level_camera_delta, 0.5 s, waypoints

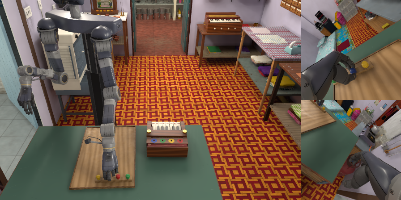R -738 892 1211, 0 100 0, 11 0 -99, 64, tips 15 7 125, 24 86 125, 6 86 125, -10 40 66, -22 39 59. L -217 1013 800, -1 100 1, -12 -1 99, 14, tips 15 -30 125, 24 -59 126, 6 -59 126, -10 -40 66, -21 -39 59. Base. Camera 1890, 0 56 83, 100 0 0

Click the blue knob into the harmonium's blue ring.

R500500500500500500501t500500500i500500500m500500500r500500500l500500500 L500485501500500500486t502482495i498510497m500507497r500500494l501499496 B500500500
